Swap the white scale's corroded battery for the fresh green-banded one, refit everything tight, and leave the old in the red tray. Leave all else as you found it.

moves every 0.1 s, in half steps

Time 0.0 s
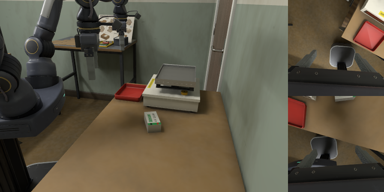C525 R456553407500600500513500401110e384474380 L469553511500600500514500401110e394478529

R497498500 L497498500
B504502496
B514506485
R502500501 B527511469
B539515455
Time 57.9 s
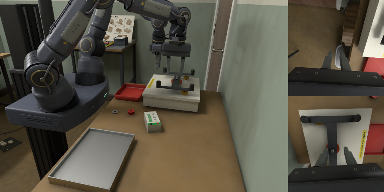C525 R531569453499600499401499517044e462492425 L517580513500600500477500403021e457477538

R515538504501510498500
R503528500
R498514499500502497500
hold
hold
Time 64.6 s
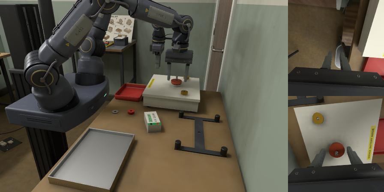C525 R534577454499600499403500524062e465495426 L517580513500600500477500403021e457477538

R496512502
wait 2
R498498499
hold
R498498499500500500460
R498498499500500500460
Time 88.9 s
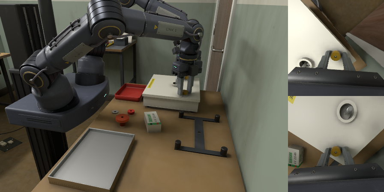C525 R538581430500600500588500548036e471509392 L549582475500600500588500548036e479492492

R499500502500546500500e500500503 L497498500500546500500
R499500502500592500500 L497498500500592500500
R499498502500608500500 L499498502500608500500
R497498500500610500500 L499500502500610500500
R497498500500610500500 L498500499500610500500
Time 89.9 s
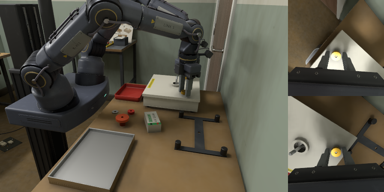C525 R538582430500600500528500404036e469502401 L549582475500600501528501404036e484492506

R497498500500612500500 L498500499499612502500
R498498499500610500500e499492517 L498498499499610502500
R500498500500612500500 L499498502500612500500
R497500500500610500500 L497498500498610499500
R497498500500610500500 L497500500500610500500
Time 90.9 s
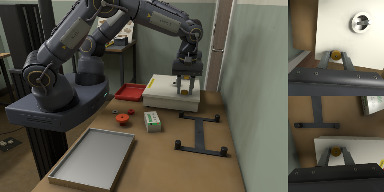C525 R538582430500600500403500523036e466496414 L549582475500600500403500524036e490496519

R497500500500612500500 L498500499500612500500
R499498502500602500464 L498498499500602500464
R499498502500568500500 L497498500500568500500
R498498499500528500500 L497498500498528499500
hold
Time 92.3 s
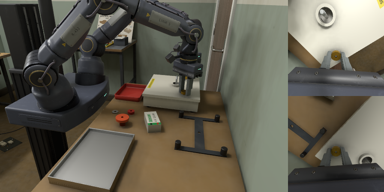C525 R539582430499600500443500582026e466495419 L549582475500600500443500582026e492498523

hold
R496500499500454500500 L498500499500454500500
R496500499500408500500 L498500499500408500500
R496500499500390500500 L498500499500390500500
R498500499500390500500 L498500499500390500500
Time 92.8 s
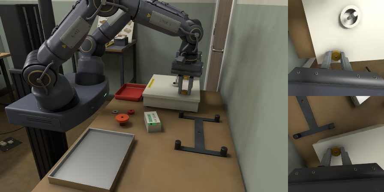C525 R538582430500600500405500530026e466496415 L549582475500600499405500531025e490496520

R498500499500390500500 L498500499502390501500
R498500499501390498500e505512465 L498500499502390501500
R498500499500388500500 L498500499500390500500
R498500499500386500500 L498500499500388500500
R498498499500388500500 L498500499500388500500
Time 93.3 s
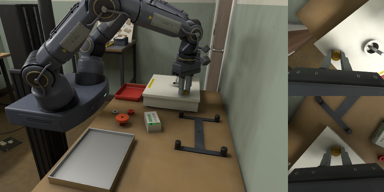C525 R538582430500600500426500433026e467498408 L549582475500600500425500434025e487494514

R501498498500388500500 L498500499500386500500
R501498498500390500500 L498500499500388500500
R500498500500388500500 L498500499500388500500
R499498502500390500500 L498500499500390500500
R499498502502386501500e507520472 L498500499500388500500
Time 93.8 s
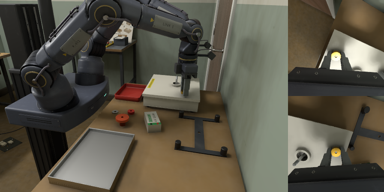C525 R538582430500600499520499402025e468501402 L549582475500600500520500402025e484492507

R499498502502388501500 L498498499500388500500
R499498502500390500500 L498498499500390500500
R499498502500390500500 L498498499500390500500
R499498502502390501500 L498498499500390500500
R499498502502386501500 L498498499500388500500
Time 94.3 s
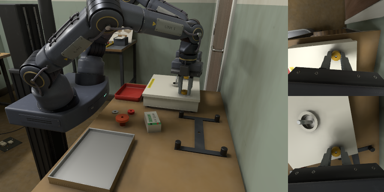C525 R538582430500600500590500457025e470505396 L549582475500600500590500457025e481491499

R499498502500386500500e509524479 L498498499500388500500
R499498502500390500500 L498498499500388500500
R499498502502396501511 L498498499500396500511
R499498502502432501500 L498498499500432500500
R499498502500474500500 L498498499500474500500
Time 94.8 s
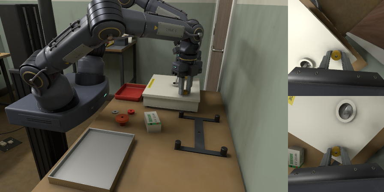C525 R538582430500600500589500546025e471509392 L549581474500600500589500546030e479492492

L497500500500494500500
hold
L499498502
R497500500500500500500
hold
hold
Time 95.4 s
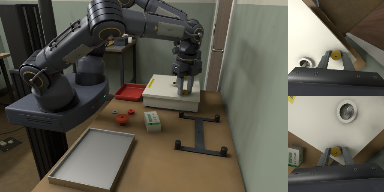C525 R538582430500600500588500548036e471509392 L549582474500600500588500548036e479492491

hold
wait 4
R497498500500546500500 L497498503500546500500
R497498500500592500500 L497498503500592500500
R499498502500610500500 L499498502500610500500
R499498502500612500500 L497500500500612500500
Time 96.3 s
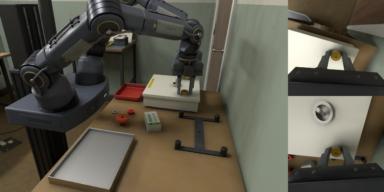C525 R538582430500600500599500486036e470507394 L549582475500600500599500485036e480491496

R500498500500612500500e499490514 L497498500500612500500
R497498500500612500500 L499498502500612500500
R497498500500612500500 L499498502500612500500
R497498500498612499500 L499498502500612500500
R499498502500610500500 L497498500500610500500
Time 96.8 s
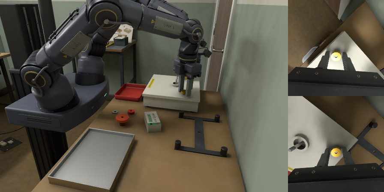C525 R538582430500600500537500407036e469502399 L549581475500600500536500407036e483491504

R497498500500610500500 L497500500500608500500
R498498499500610500500 L497500500499610502500
R497498500500610500500e500494518 L497498500499610502500
R497498500500610500500 L500498500500610500500
R498498499500610500500 L498498499501610498500
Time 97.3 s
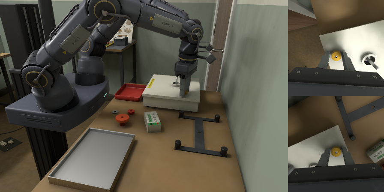C525 R538582430500600500439500421036e468499405 L549582475500600500439500421036e486493512

R498498499500612500500 L497498500500612500500
R499498502500612500500 L497498500500612500500
R499498502500612500500 L499500502500610500500
R497500500500610500500 L497500500500610500500
R497500500500610500500e499496520 L497498500500612500500
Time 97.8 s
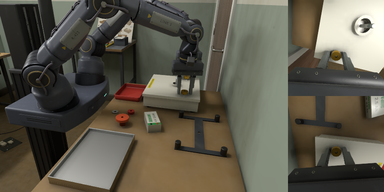C525 R538582430500600500400500504036e466496412 L549582475500600500400500504036e489496518

R497500500500610500500 L497498500500610500500
R498498499500612500500 L499498502500610500500
R497498500500602500464 L499498502498602499464
R497498500498566499500 L498498499500568500500
R497498500498526499500 L498500499500528500500
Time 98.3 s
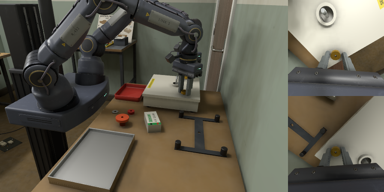C525 R538582430500600500442500581027e466495419 L549581475500600500442500582036e492498523

R498498499500506500500 L497500497
hold
hold
hold
hold
hold
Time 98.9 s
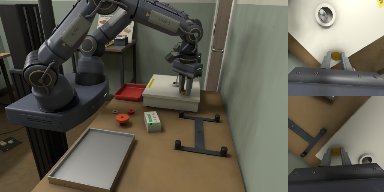C525 R538582430500600500443500582025e466495419 L549582475500600500443500582026e492498523

R497498500500454500500 L497498500500454500500
R497498500500408500500 L497498500500406500500
R497498500500392500500 L497498500500390500500
R497498500500388500500 L497498500500388500500
R498498499500386500500e507514467 L497498500500388500500
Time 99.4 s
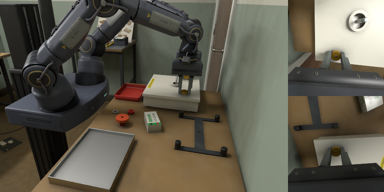C525 R538582430500600500401500511025e466496414 L549582475500600500401500511026e490496519

R498498499500390500500 L497498500500392500500
R498498499500388500500 L499498502502388501500
R498498499500390500500 L499498502502388501500
R500498500500388500500 L499498502500388500500
R500498500500386500500 L500498500500388500500
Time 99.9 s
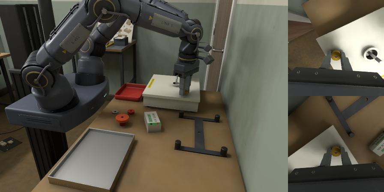C525 R538581430500600500441500419025e467498406 L549582475500600500440500420026e487493513

R500498500500388500500 L500498500500386500500
R500498500500390500500 L499498502501388498500
R500498500500390500500e509518474 L499498502501390498500
R500498500500390500500 L499498502500390500500
R500498500500390500500 L499498502500390500500
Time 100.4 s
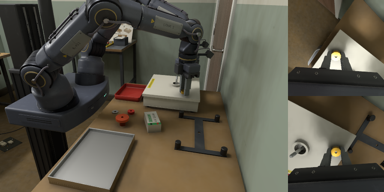C525 R538581430500600500531500405025e469502400 L549581475500600500531500405025e484492506

R500498500500390500500 L499498502501390498500
R499498502500390500500 L499498502501392498500
R499498502500390500500 L499498502500390500500
R499498502500388500500 L499498502500388500500
R499498502500388500500e509524479 L499498502500388500500
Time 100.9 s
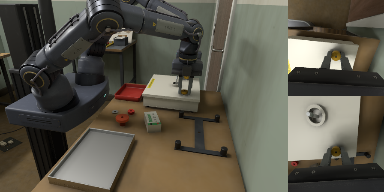C525 R538581430500600500599500489025e470506395 L549581475500600500599500488025e481491498

R499498502500390500500 L499498502502390501500
R499498502500396500511 L497498503502398501511
R499498502500434500500 L497498503500434500500
R499498502500474500500 L497498503500474500500
L497498503500494500500
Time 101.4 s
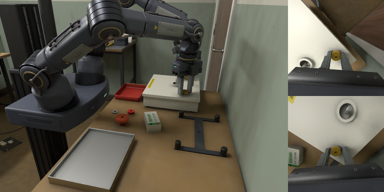C525 R539581430500600500588500548036e471509392 L549581475500600500588500548033e479492492

hold
hold
hold
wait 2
R497498500500542500500 L498498499500542500500
R497498500500584500500 L498498499500584500500
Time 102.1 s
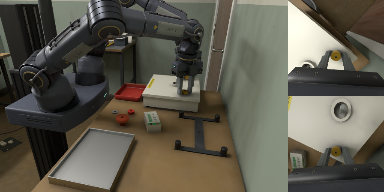C525 R538581430500600500596500528036e471509392 L549581475500600500596500528036e479491493

R499498502500598500500 L499498502500600500500
R499498502500600500500 L499498502500600500500
R497498500500602500500e498492512 L497498500500600500500
R499498502498600499500 L497498500500600500500
R498498499500600500500 L499498502500602500500
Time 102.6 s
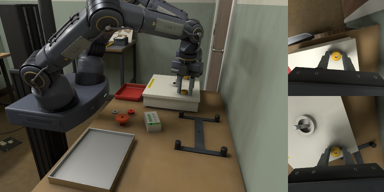C525 R538581430500600500584500446036e470505396 L549581475500600500584500446036e482491500

R499498502500600500500 L500498500500602500500
R497498500500604500500 L498498499500602500500
R497498500500600500500 L497498500500598500500
R497498500500602500500 L497500500500602500500
R499498502500600500500 L497500500500600500500
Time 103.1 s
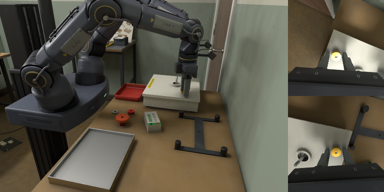C525 R538581430500600500496500400036e468501402 L549581475500600500496500400036e484492507

R499498502500602500500e500494516 L497498500500602500500
R497498500500602500500 L497498500500602500500
R496500499500600500500 L498498499500600500500
R497498500500600500500 L498498499500600500500
R500498500500600500500 L499498502500600500500
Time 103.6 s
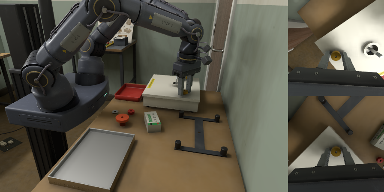C525 R538581430500600500417500445036e467498407 L549581475500600500416500445036e487493514

R498498499500602500500 L499498502500600500500
R497500500500602500500 L497500500500602500500
R497498500498602499500 L497500497500604500500
R497498500498602499500e499498520 L498498499500602500500
R497498500500594500464 L499498502500594500464
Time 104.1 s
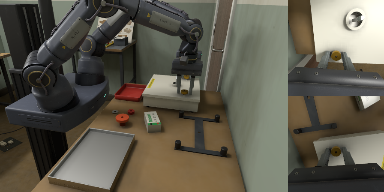C525 R538581430500600500407500536036e466496414 L549581475500600500407500536036e490496519

R498498499500558500500 L497498500500558500500
R498498499500524500500 L498498499500524500500
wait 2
R497500500500500500500
L498500499500500500500
hold
